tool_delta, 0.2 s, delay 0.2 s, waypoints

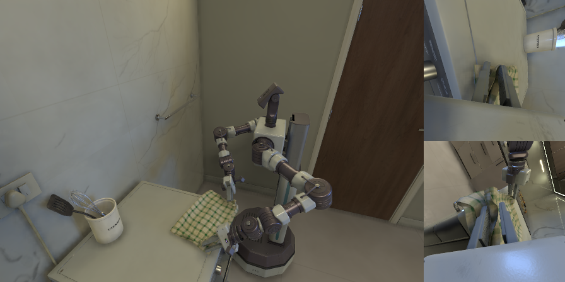R 87 793 765, -6 21 -98, -28 -94 -19, 20. L -43 802 523, -88 47 -6, -42 -73 53, 18. Camera 1683, 0 48 88, 100 1 0

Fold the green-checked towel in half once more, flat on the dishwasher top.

R499497475500499500500 L498497482500500500500
